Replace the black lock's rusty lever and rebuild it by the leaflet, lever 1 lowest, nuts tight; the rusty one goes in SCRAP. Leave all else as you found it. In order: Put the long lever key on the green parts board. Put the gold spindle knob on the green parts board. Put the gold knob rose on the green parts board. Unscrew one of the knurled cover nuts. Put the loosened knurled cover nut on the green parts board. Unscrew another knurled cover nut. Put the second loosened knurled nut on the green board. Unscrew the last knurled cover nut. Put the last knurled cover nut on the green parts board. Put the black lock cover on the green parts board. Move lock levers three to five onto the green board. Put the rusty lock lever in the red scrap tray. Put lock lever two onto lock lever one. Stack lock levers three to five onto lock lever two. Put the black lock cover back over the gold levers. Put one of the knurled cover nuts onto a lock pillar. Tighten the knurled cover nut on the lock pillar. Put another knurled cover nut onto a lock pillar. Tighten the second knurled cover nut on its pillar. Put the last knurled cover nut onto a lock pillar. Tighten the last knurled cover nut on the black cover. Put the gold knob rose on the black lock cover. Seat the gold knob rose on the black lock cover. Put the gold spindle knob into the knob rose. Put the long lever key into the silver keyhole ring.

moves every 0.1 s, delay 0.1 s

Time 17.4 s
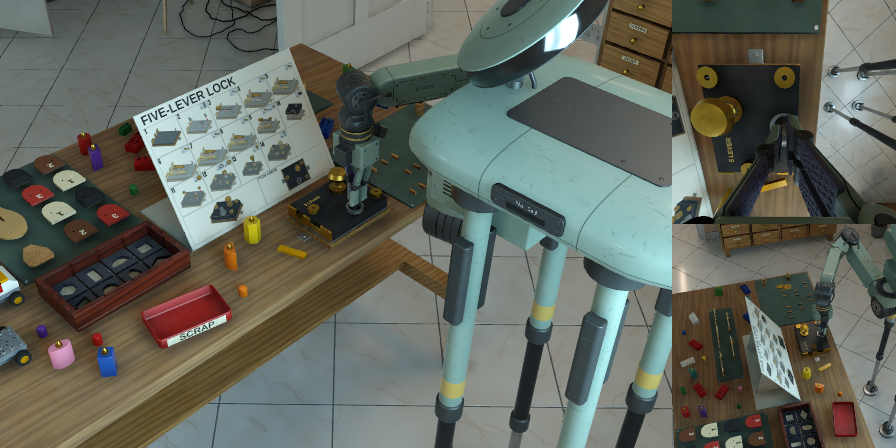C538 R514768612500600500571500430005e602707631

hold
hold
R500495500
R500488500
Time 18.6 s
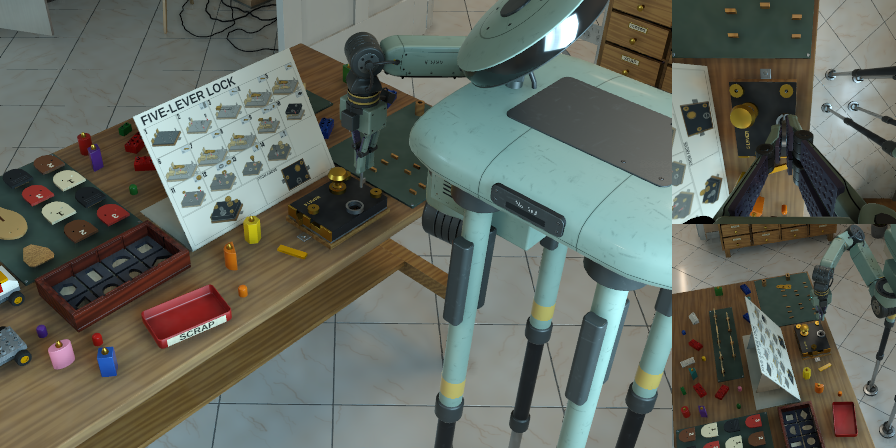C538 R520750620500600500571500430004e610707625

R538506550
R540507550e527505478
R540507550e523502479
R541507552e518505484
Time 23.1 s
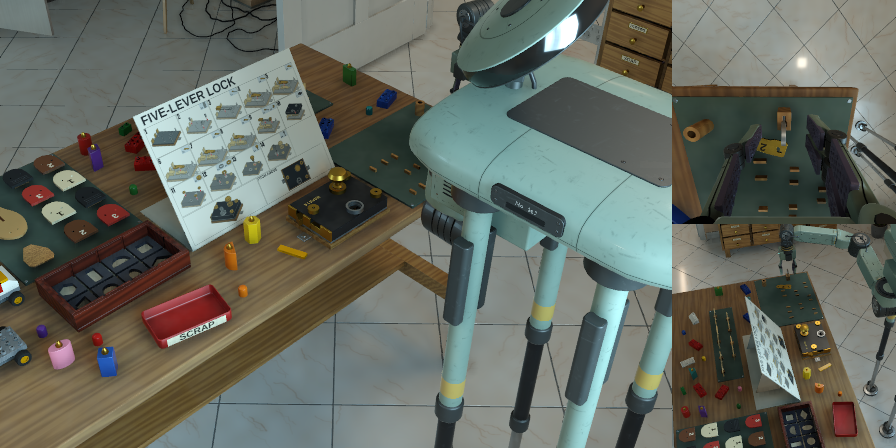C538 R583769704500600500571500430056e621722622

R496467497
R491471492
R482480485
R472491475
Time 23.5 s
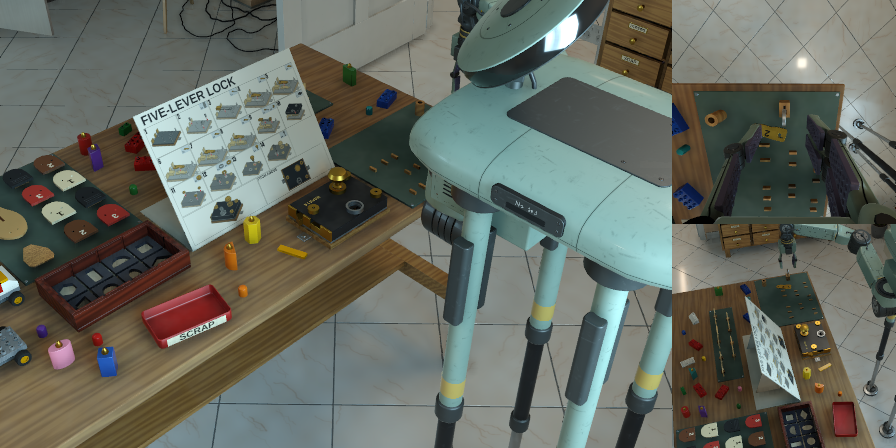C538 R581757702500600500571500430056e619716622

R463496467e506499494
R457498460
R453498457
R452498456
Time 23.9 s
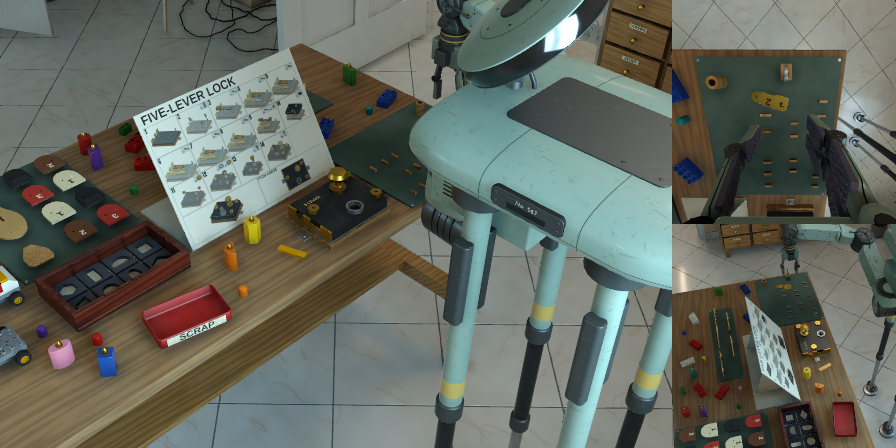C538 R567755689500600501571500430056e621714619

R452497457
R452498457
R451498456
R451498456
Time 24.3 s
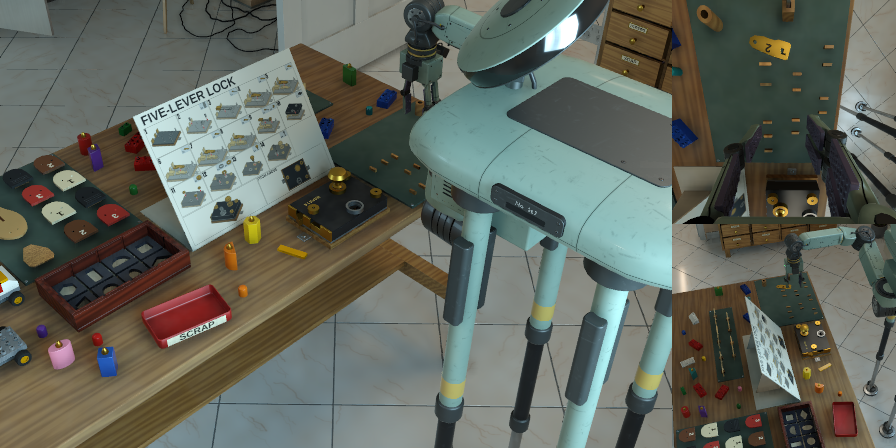C538 R548754670501600501571500430056e620710619

R451498456e481491512
R451498456
R451497457
R454497459
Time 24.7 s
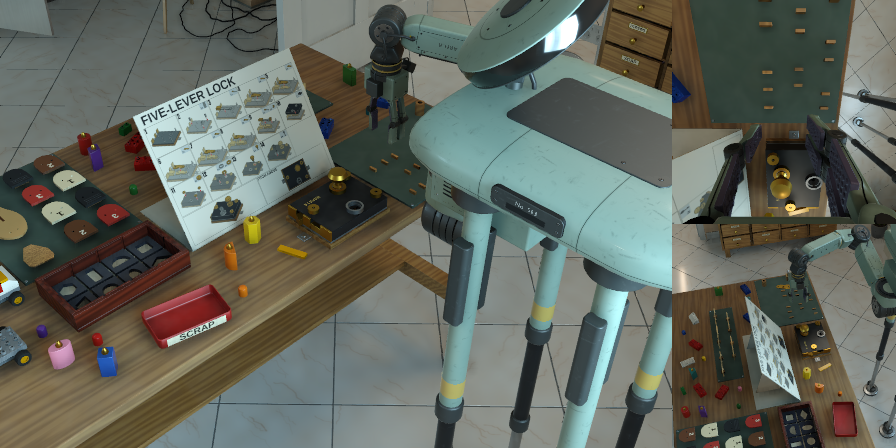C538 R526753649501600501571500430056e610704624

R455498460e468495519
R462500466e470507522
R469503473e474507518
R479511482
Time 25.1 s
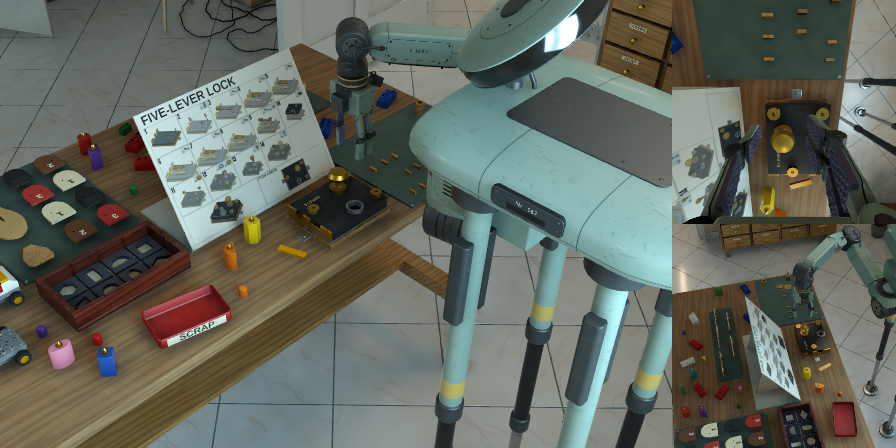C538 R510752635501600501571500430056e600703630

R488520489
R495526495
R498527498
R499522500
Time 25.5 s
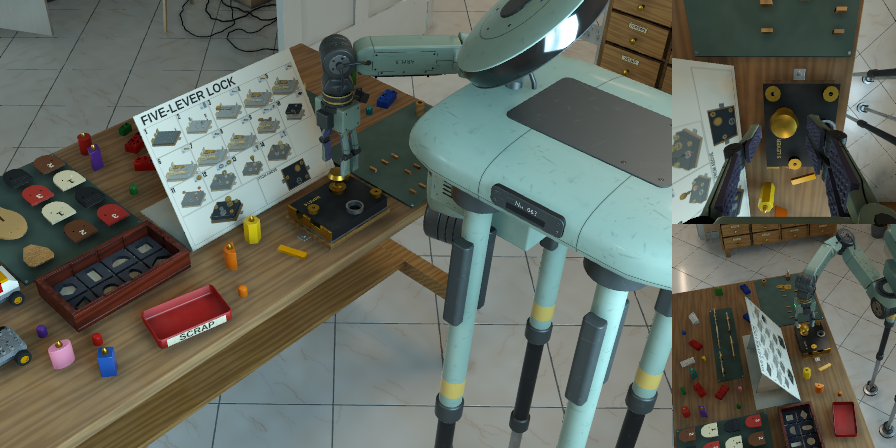C538 R504759630501600500571500429056e594705634

R500514500
R500507500
R501503500
hold
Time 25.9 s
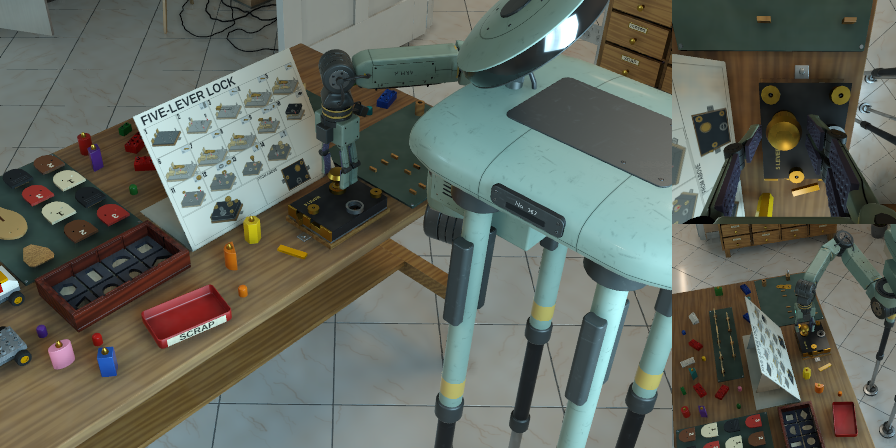C538 R504766629500600500571500430056e594707635

hold
R500500500500500500476
hold
hold
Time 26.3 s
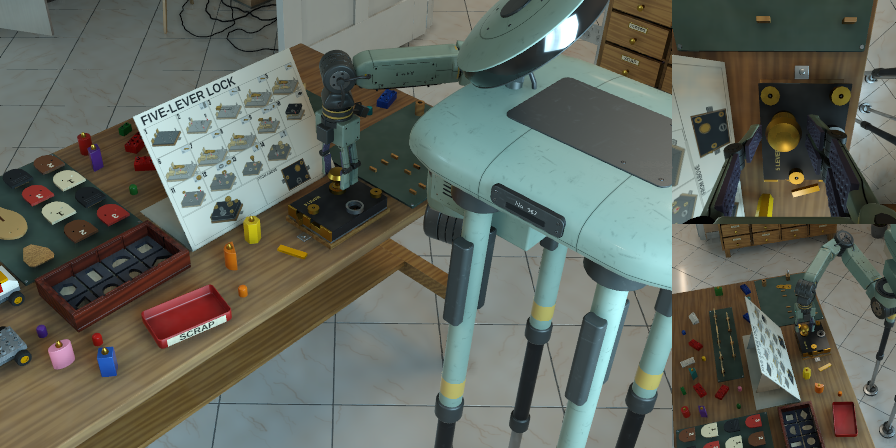C538 R504766629500600500571500430055e595707634

hold
hold
hold
hold
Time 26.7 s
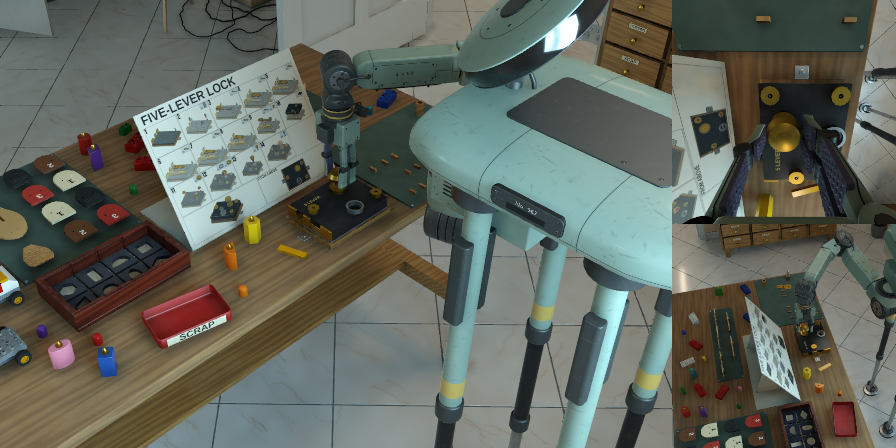C538 R504766629500600500571500430042e595707634

hold
R500498500
R500491500
R500482500
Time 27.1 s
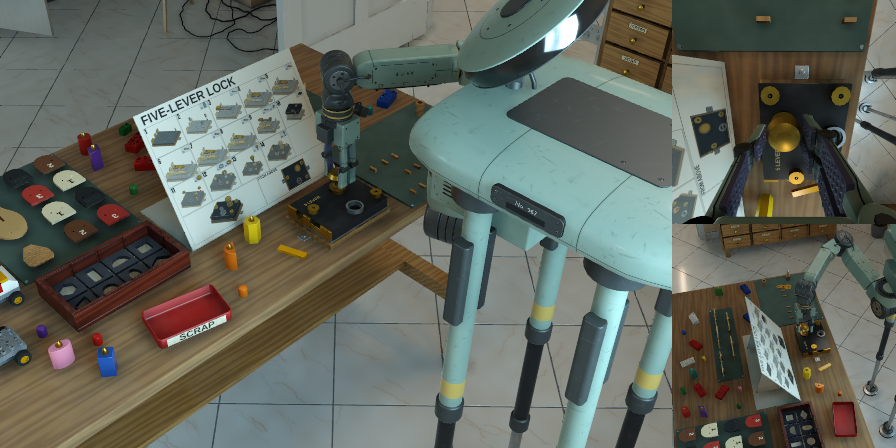C538 R504766629500600500571500430041e595707634

R500471501
R501465503e499490496
R505470509
R510481517
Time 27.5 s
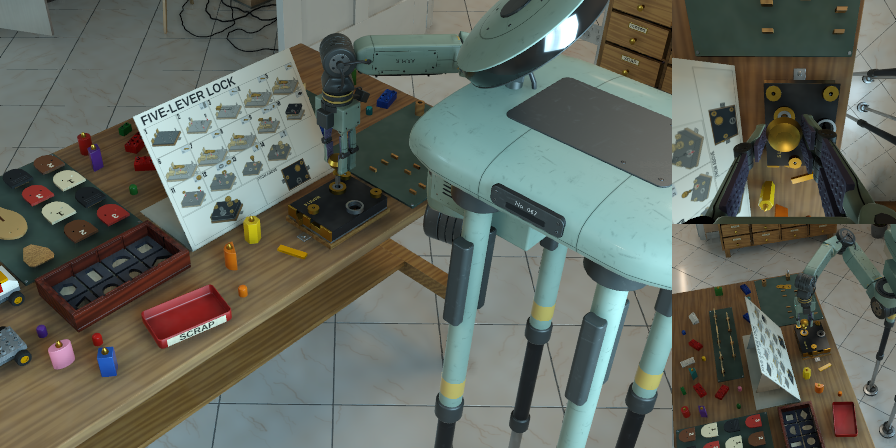C538 R505755630500600500571500430041e594703633

R517492530
R524500542
R529505551
R531507555
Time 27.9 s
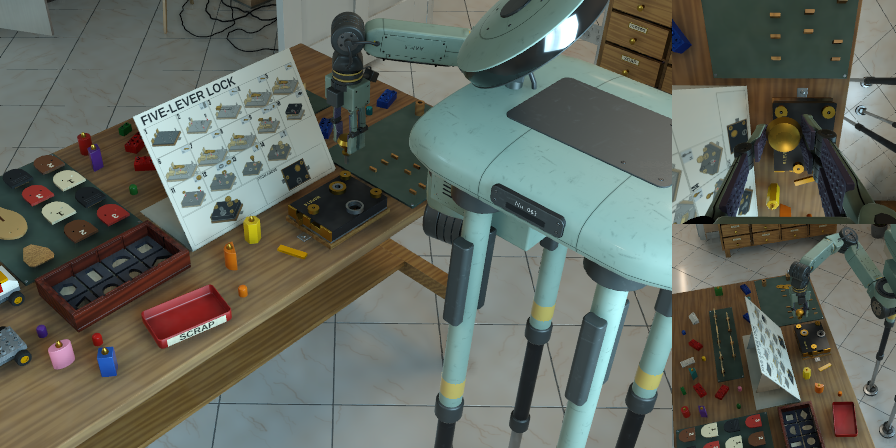C538 R511751642500600500571500430041e599705631

R533507558
R533507558e510515500
R533507558
R533507558
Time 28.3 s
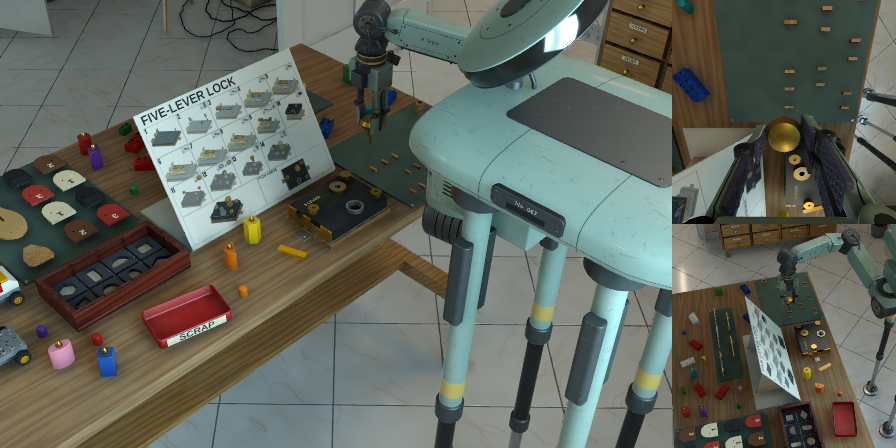C538 R524753665500600499571500430041e605711631

R533506558
R533507559
R532507559
R532507557
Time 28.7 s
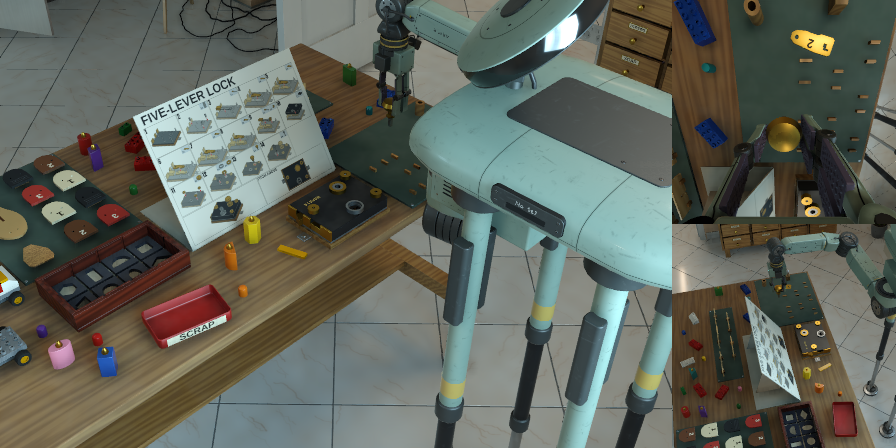C538 R537756690500600499571499430041e604715633

R531506556
R529505553
R525504545
R520504536
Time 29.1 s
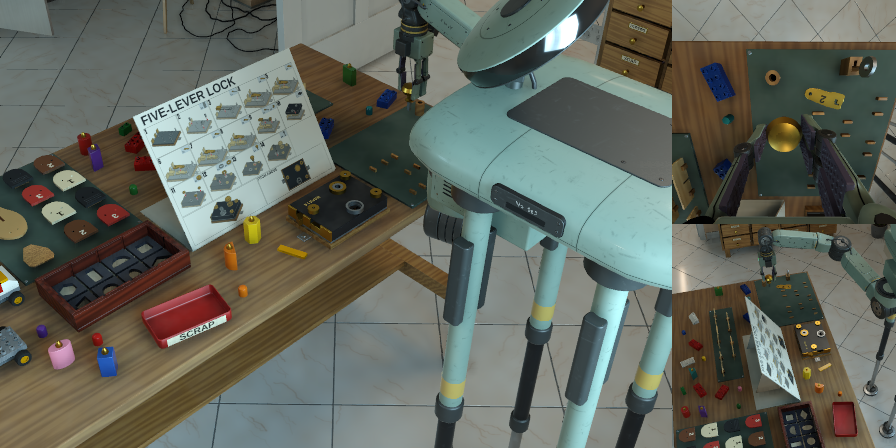C538 R550759713499600499571500430041e595717637

R512502525
R507501517
R503500509
hold
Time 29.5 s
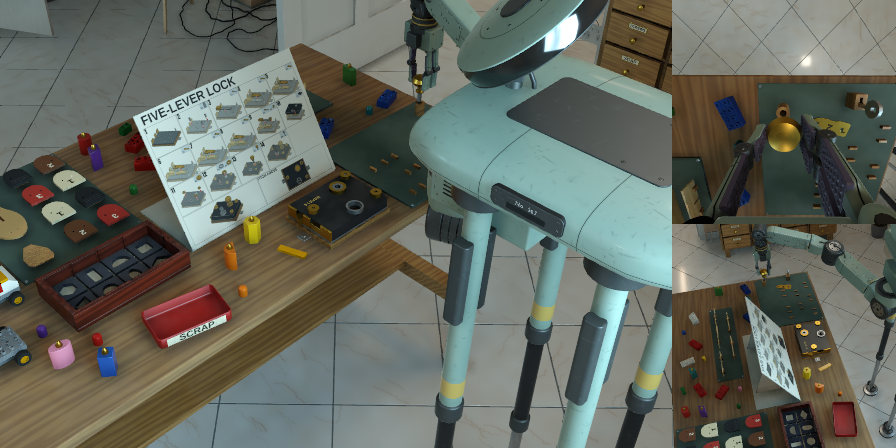C538 R556760724500600500571500429041e586718641

hold
hold
R500505500
R500511500
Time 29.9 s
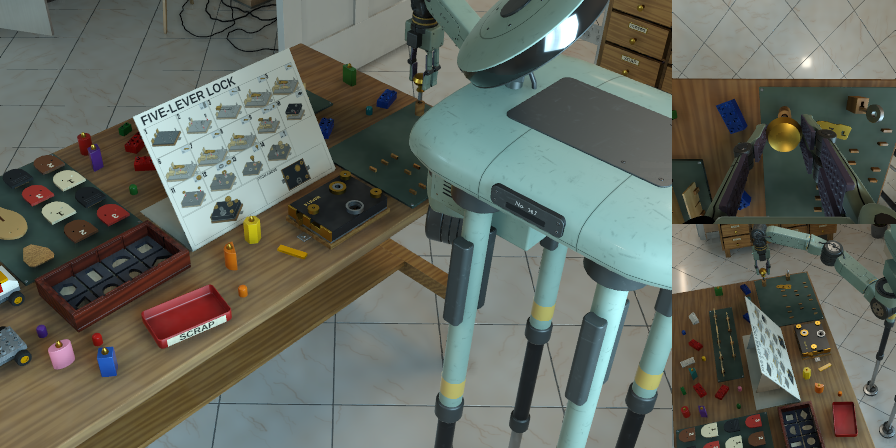C538 R556760725500600500571500430041e585718641

R500516500
R499516500
R499514500
R500511500
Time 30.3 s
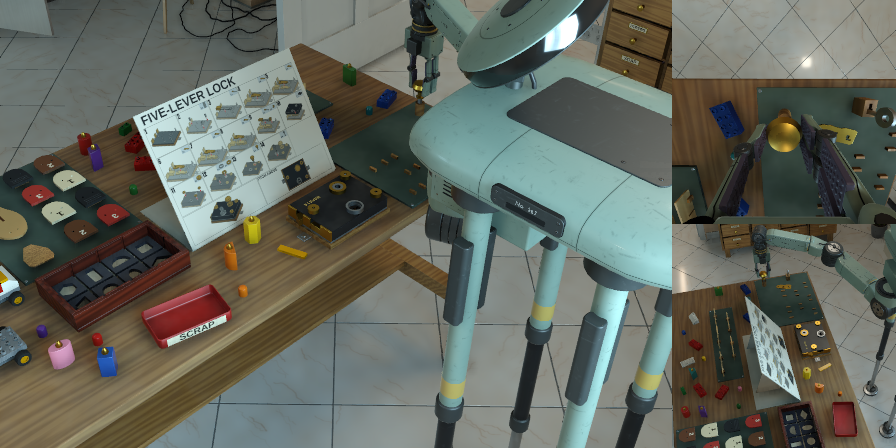C538 R556766725500600500571500430041e587721641

R500507500
hold
hold
R500501500500500500511
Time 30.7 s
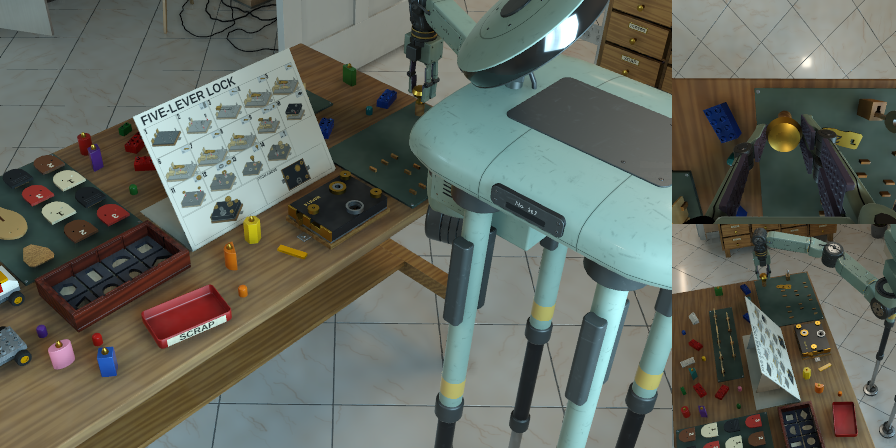C538 R556769725500600500571500430041e588722641

hold
hold
hold
R500498500
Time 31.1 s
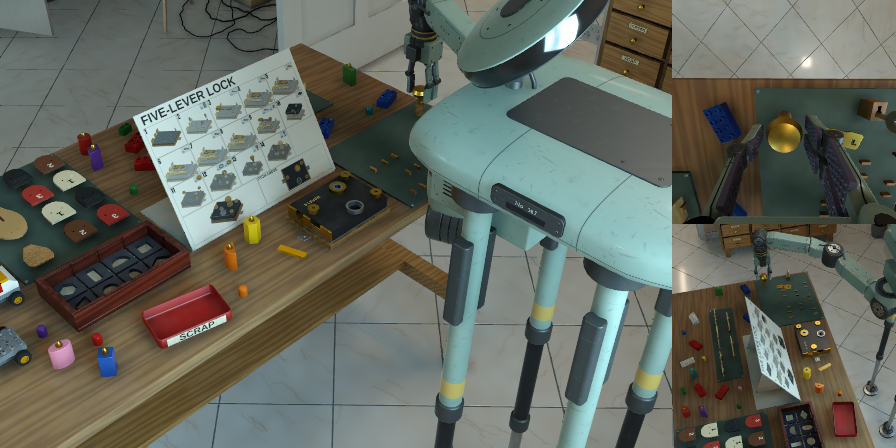C538 R556769725500600500571500430052e588722641

R500491500
R499483500
R499474498
R498469496
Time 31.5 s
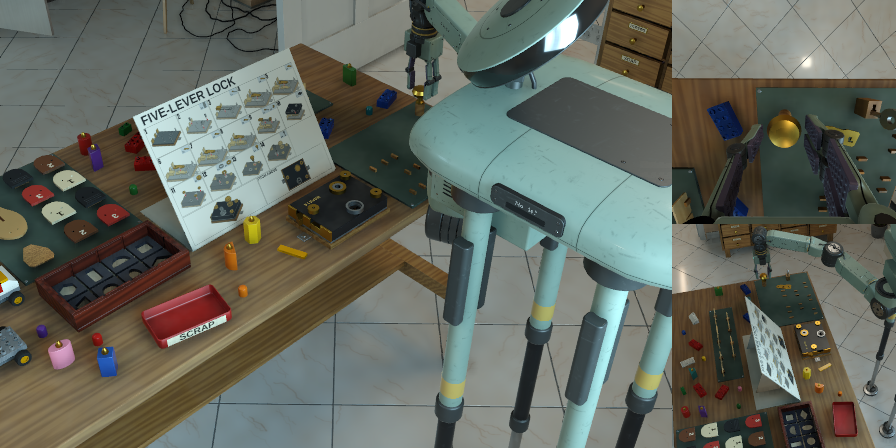C538 R556766725500600500571500430052e587721641

R494473490
R489483481
R482494468
R477500458
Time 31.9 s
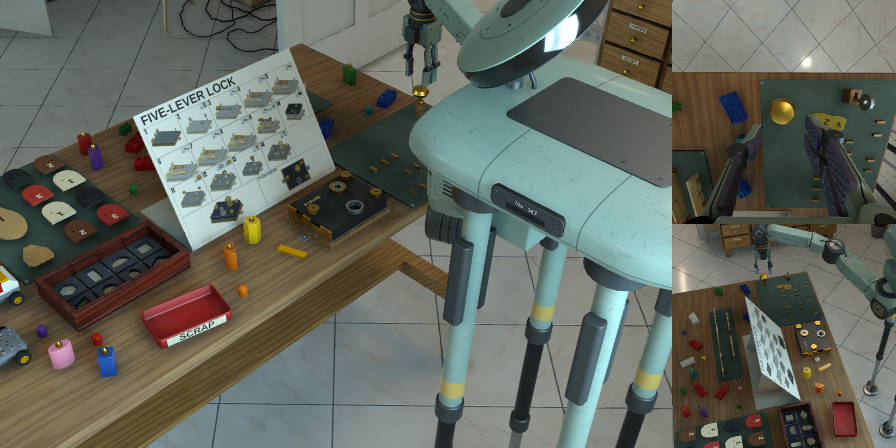C538 R553755719500600501571500430052e592715638

R472503450e531504487
R469504445e526505489
R468505444e520501490
R467505443
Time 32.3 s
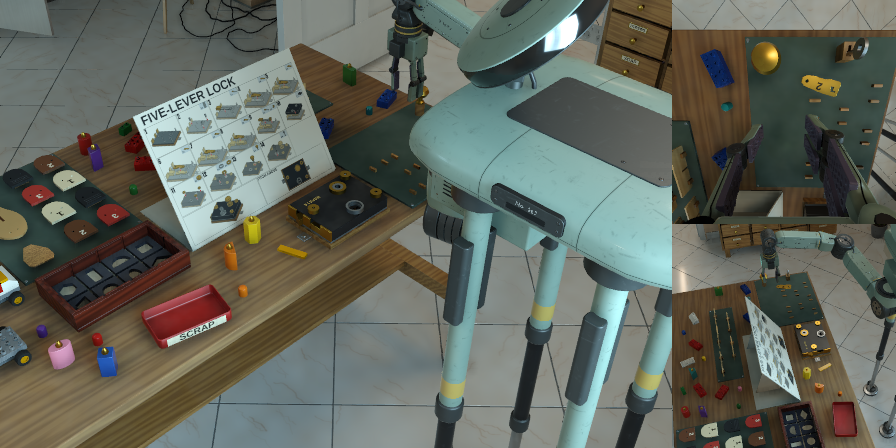C538 R543756701501600501571500430052e601716634

R468504444
R468505444
R468505444
R467505443
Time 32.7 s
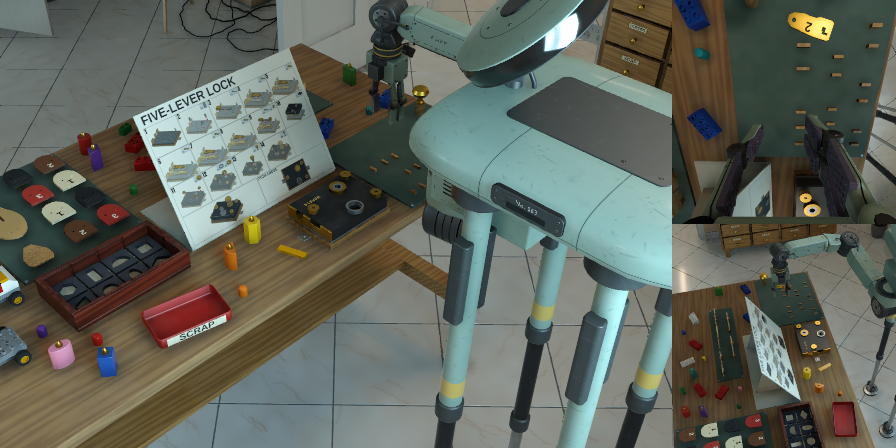C538 R530758677501600501571500430052e606714631

R467504442
R467504443e490497505
R467504444
R469504447
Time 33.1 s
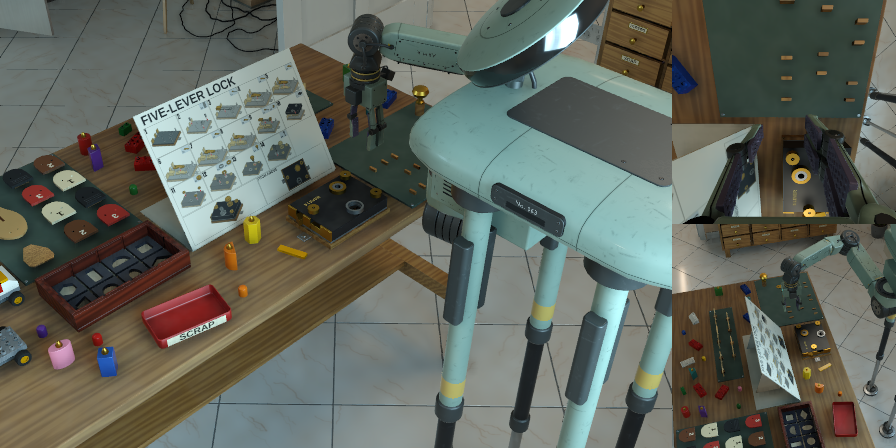C538 R516760651501600501571500430052e602711632

R473504454
R478505462
R484510473
R490517483
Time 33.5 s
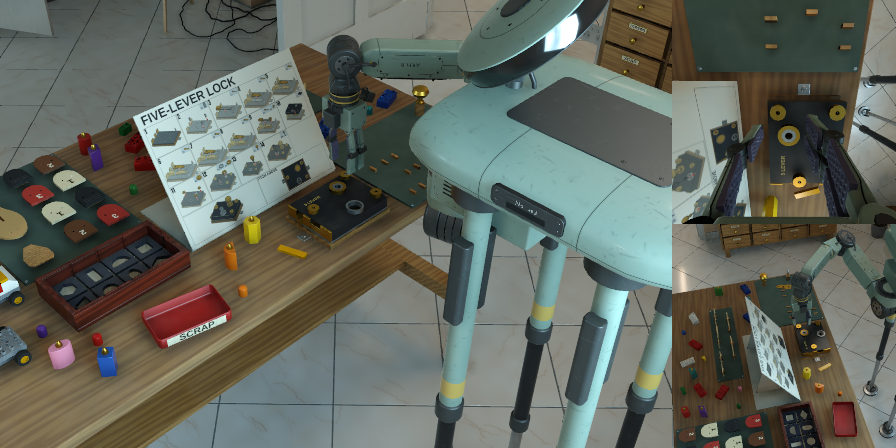C538 R507761634501600501571500430052e597708634

R495523491
R498525497
R500521500e501514504
R500515500e501510503
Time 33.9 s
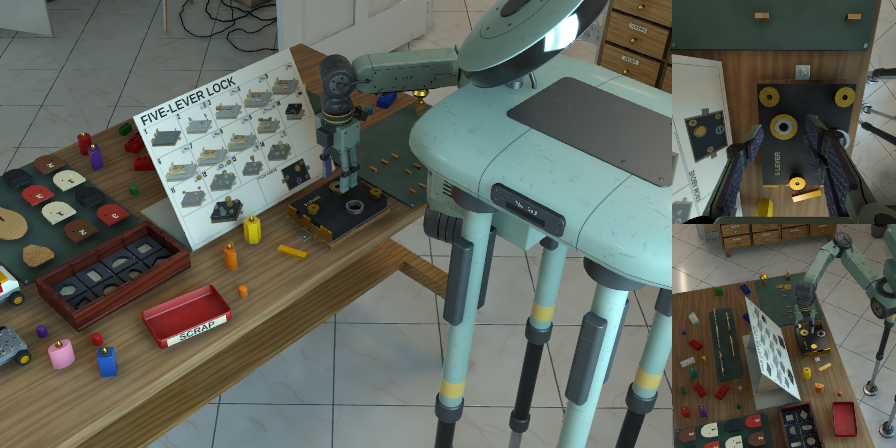C538 R504770629500600500571500430052e594710636

hold
R500502500
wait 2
R500500500500500500490
R500499500500500500490
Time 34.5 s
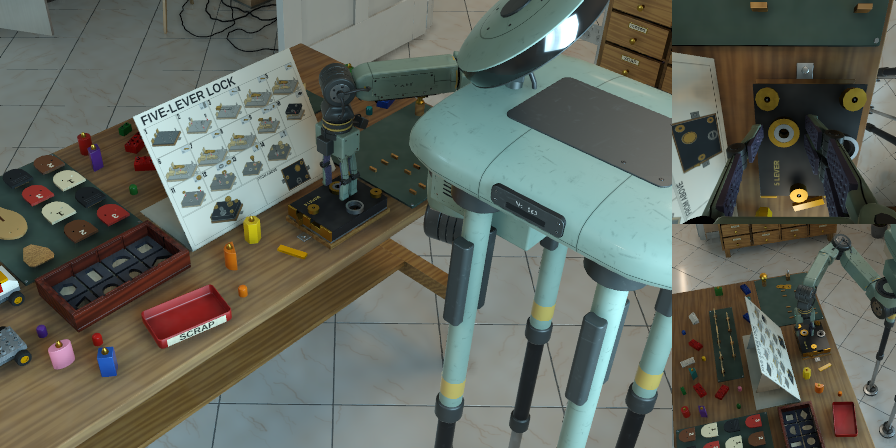C538 R504773629500600500571500430052e594713637

R500499500500500500490
R500499500500500500471
R500498500
R500497500501500501500
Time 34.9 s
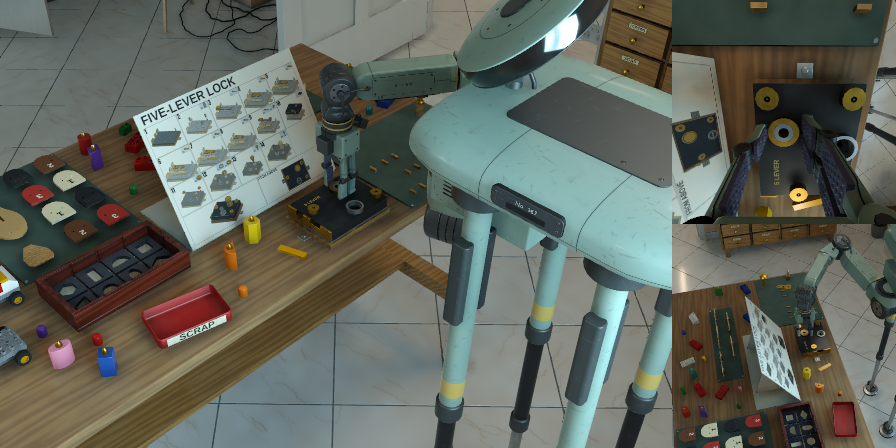C538 R504773629500600500571500430042e594713637

R500496500
R501495500
R500492500
R500489500499500499500
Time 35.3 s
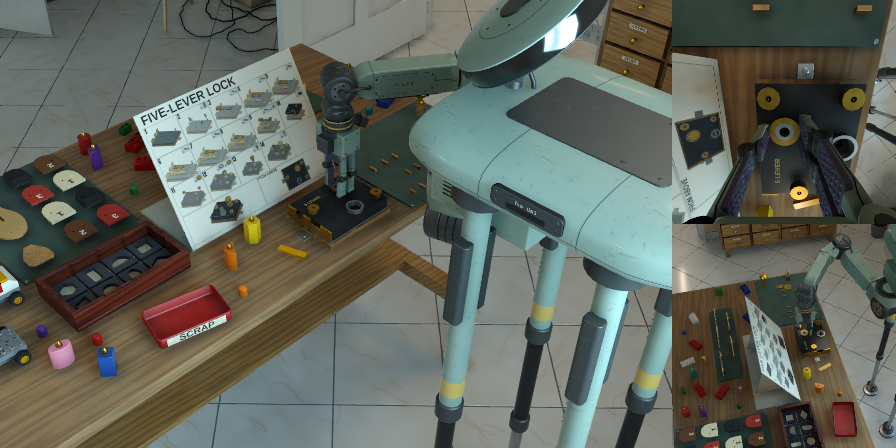C538 R504772630499600501571501430036e595712636

R500484500
R502479501
R507480504
R514487508
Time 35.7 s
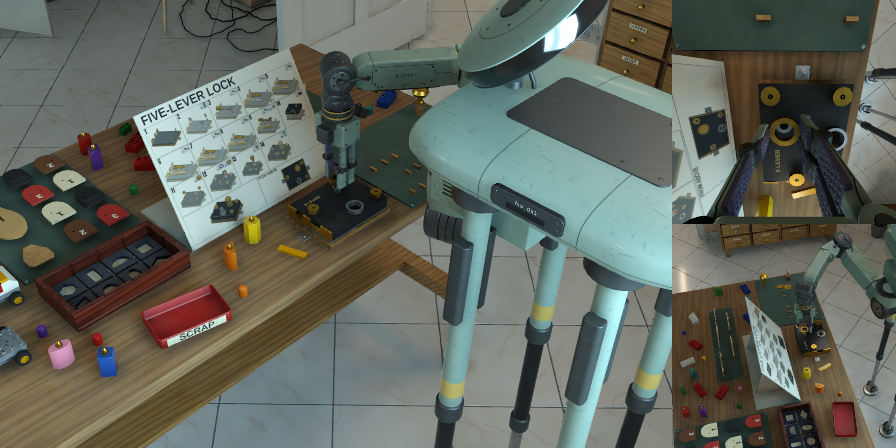C538 R505766630500600500571500430035e595709635

R524498514
R533505520
R541510525e537517484
R544511527e537519482
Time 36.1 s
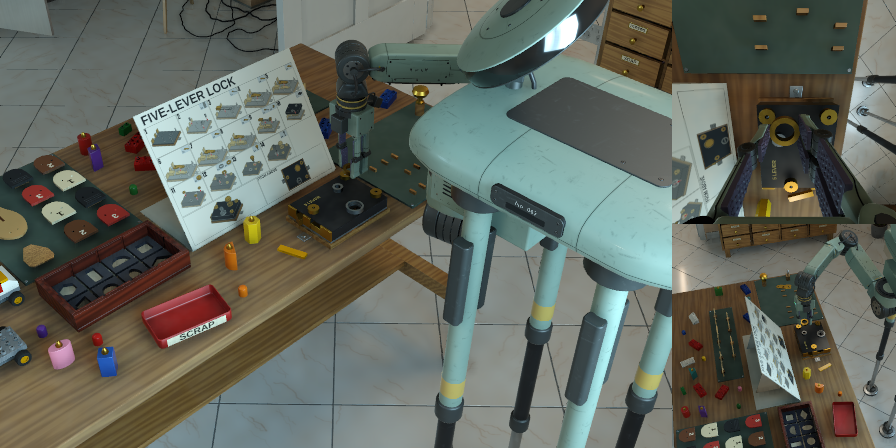C538 R514763635500600500571500430035e604711631

R540511524e531517483
R531512519
R521518513
R513525508
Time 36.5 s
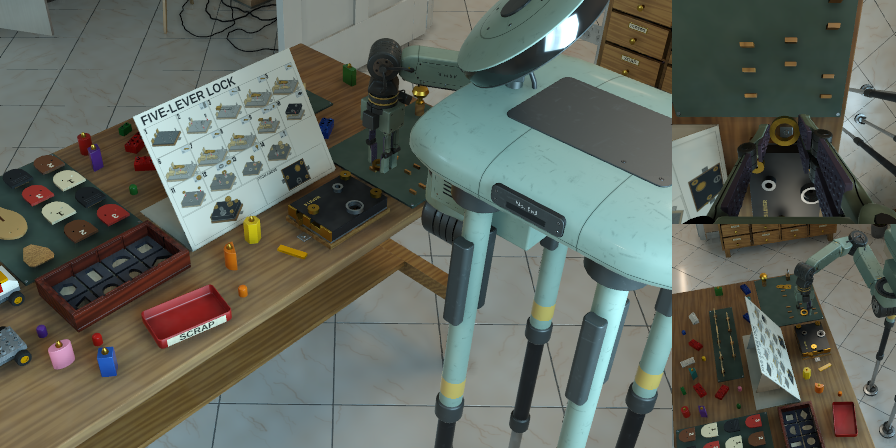C538 R529768645500600500571500430035e617718625

R505527503
R501526501
R500520500
R500513500
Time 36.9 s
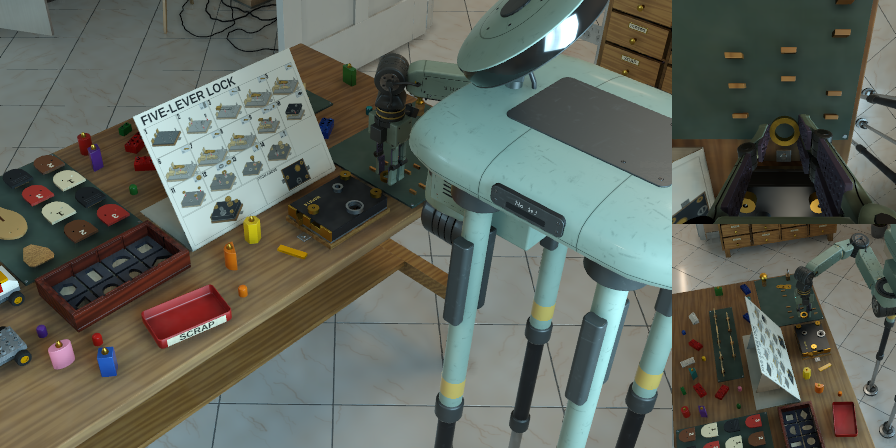C538 R533780648500600500571500430035e620724624

R500507500
hold
hold
R500503500500500500510
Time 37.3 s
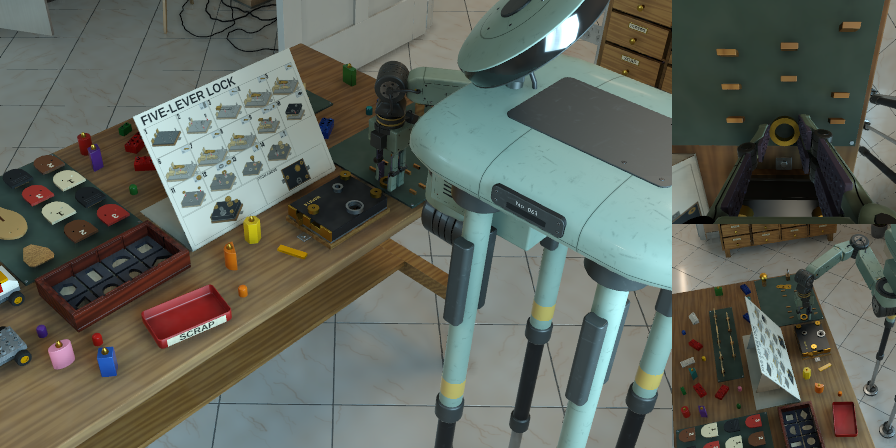C538 R533782648500600500571500430035e620724624

hold
hold
hold
hold
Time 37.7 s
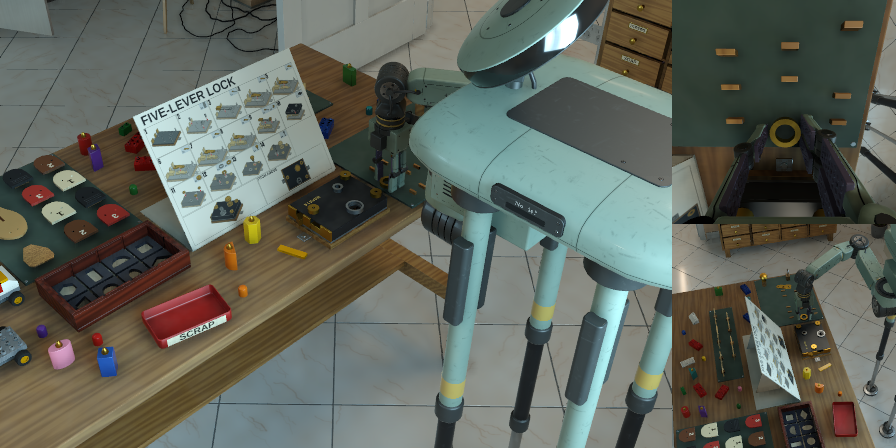C538 R533782648500600500571500430045e620725624

hold
R500496500
R500489500
R499479499
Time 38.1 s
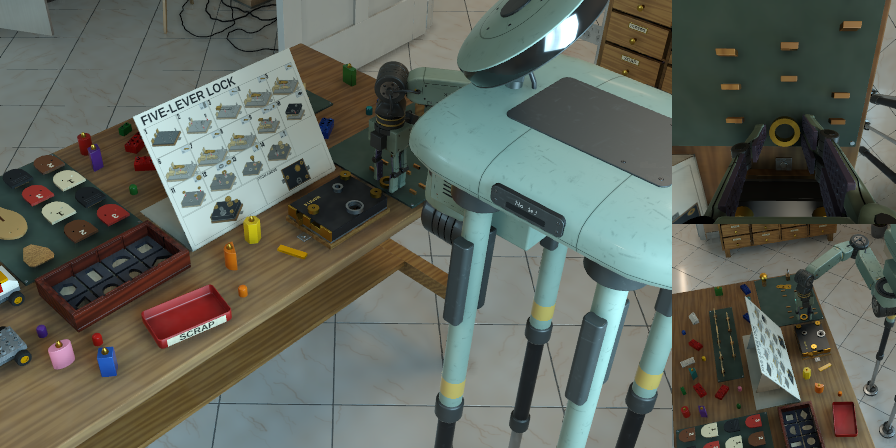C538 R533780648500600500571500430045e620724624

R499471497500501500500
R497468491500503500500
R494473483499505500500e497486499
R490480473499508500500e495487500
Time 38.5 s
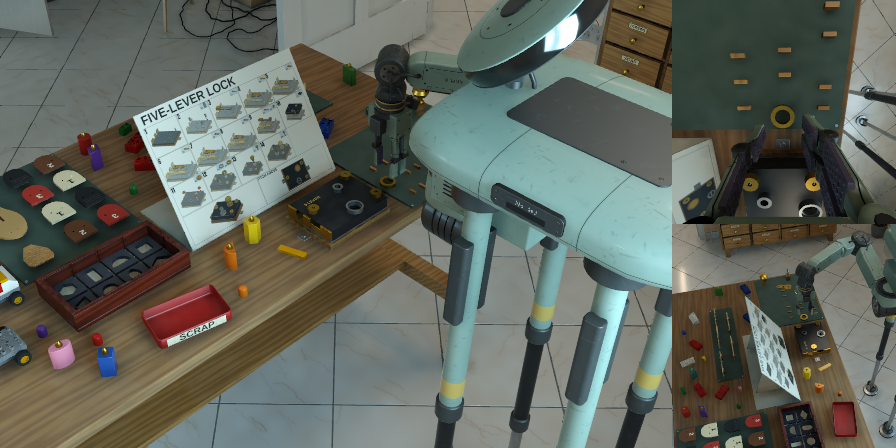C538 R532770645500600500569500428045e619719623

R487484463500511500500
R487488461500511500500
R488490464500510500500
R491497473499508500500
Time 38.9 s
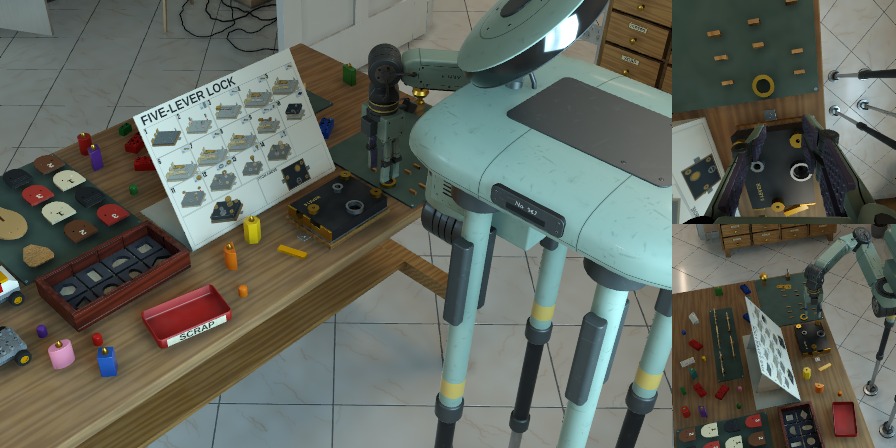C538 R527763631500600501558501419045e617712622

R494505482499506500500
R496514490
R498521495
R499522499
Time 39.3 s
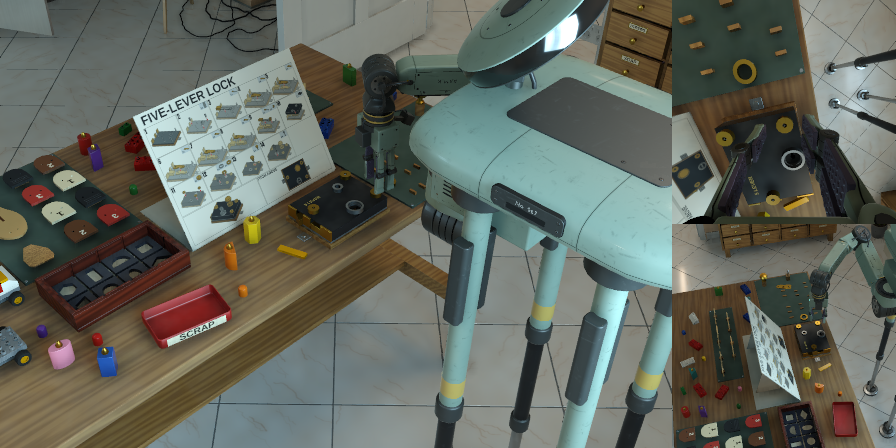C538 R525766624500600500552500415045e615708622

R500517500
R500510500
hold
hold
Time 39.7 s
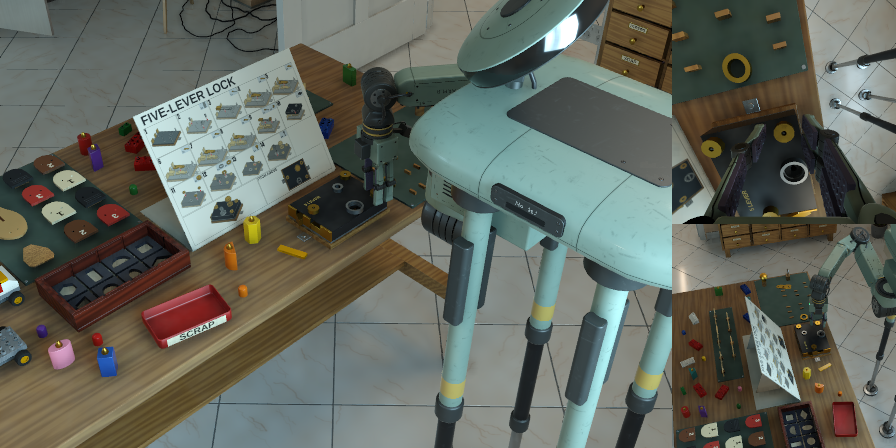C538 R525773624500600500552500415045e615711624

hold
R501500500500501500500
R501500500500501500469
R500500500e501503501
hold
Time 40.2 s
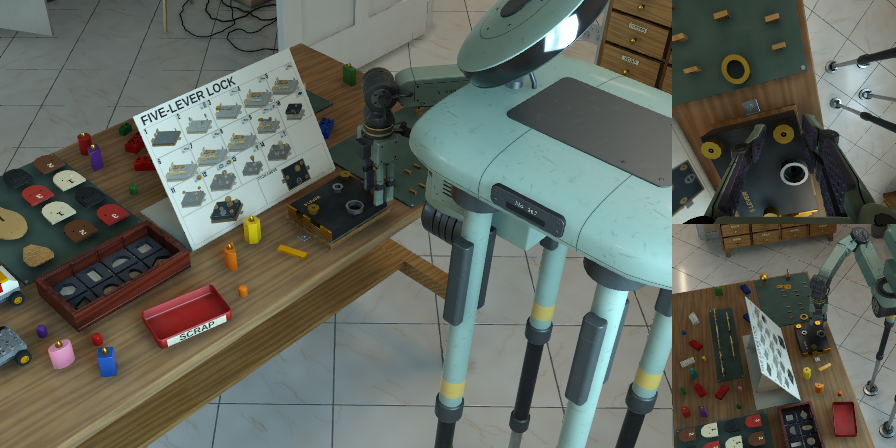C538 R525773624500600500552500414044e616711623

hold
hold
hold
hold
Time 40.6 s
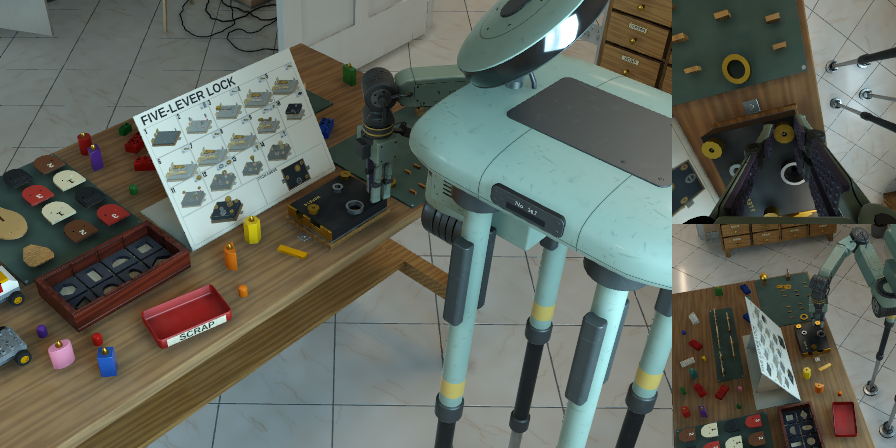C538 R525773624500600500552500414024e616712624

hold
hold
hold
R500500500500496500500
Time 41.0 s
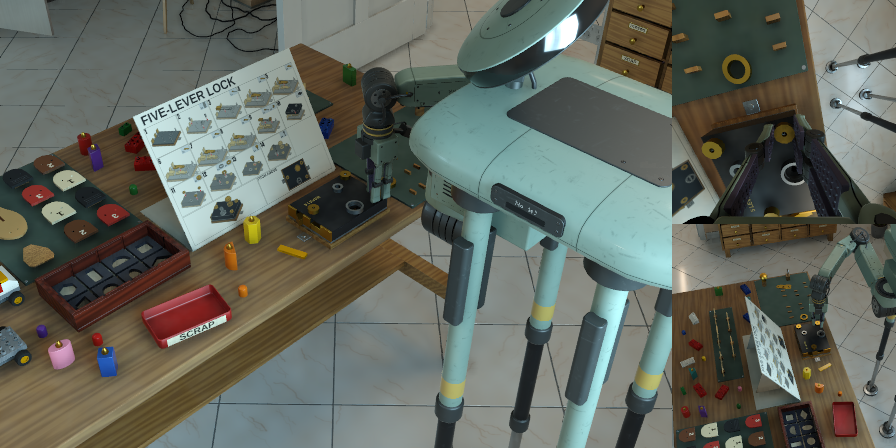C538 R525773624500600500552500414023e616712624

R500500500500478500500
R500500499500458500500
R500500499500448500500e499525509
R500500499500446500500
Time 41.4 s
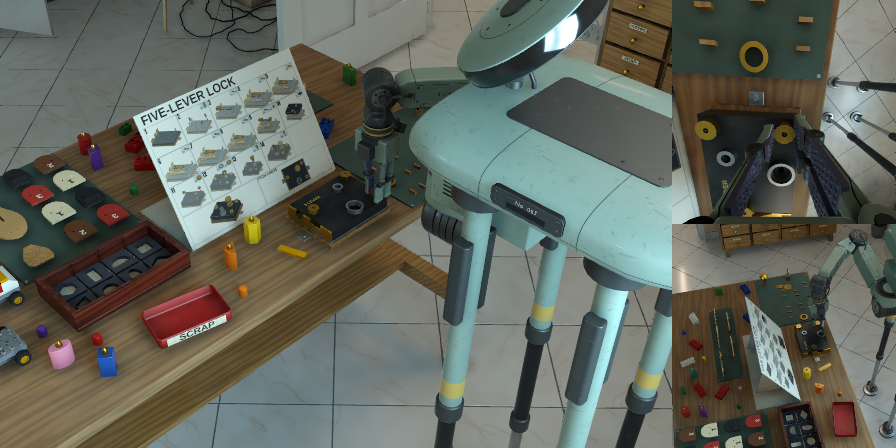C538 R525773624500600500580500440023e616715625

R500500499500445500500
R500500500500446500500
R500500500500446500500e499507502
R500500500500446500500
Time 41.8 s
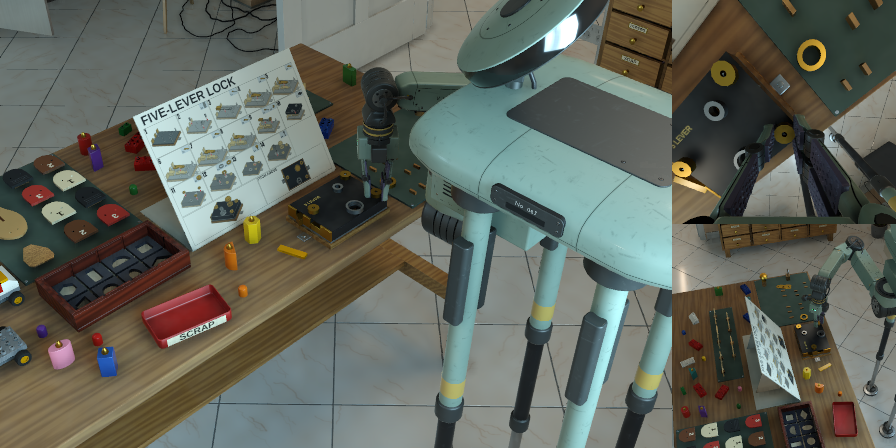C538 R525773624500600500599500513023e615725628

R500500500500446500500e500497499
R500500500500445499500e500496500
R500500500500446500500e499499500
R500500500500446500500e500500500
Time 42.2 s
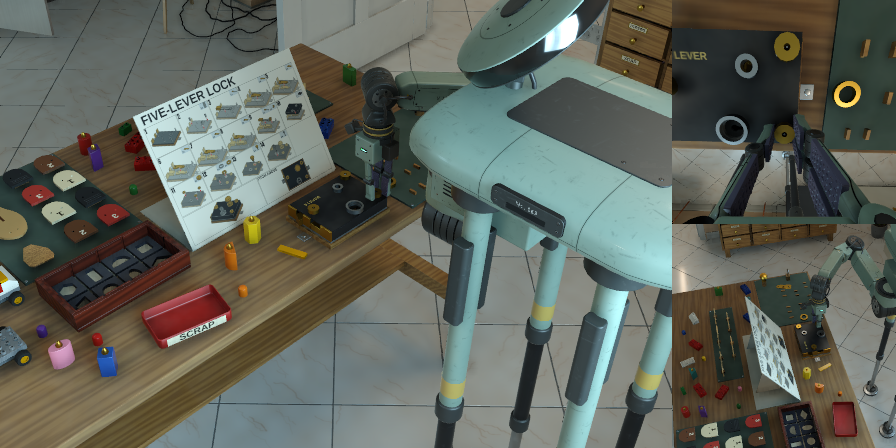C538 R525773624500600500561500579022e615725628

R500500500500446500500
R500500500500445500500e500496499
R500500500500446500500
R500500500500446500500e501497499
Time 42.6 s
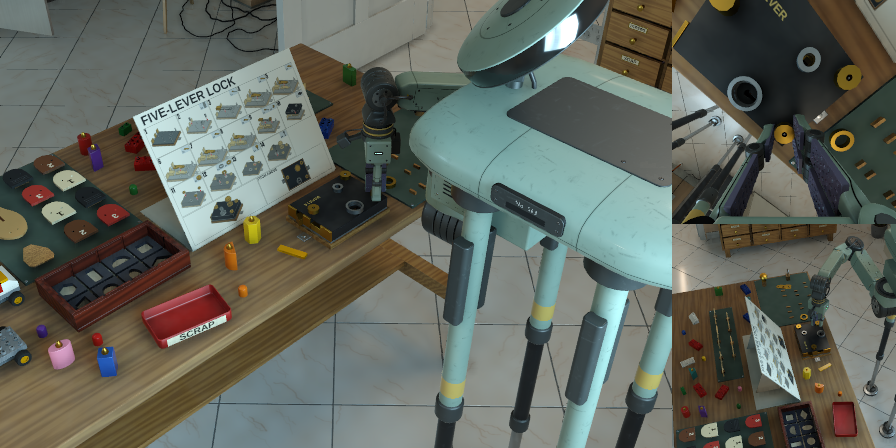C538 R525773623500600500489500599022e614725628

R500500501500446500500e500497499
R500500500500445500500
R500500501500446500500e500500500
R500500500500446500500e500500500
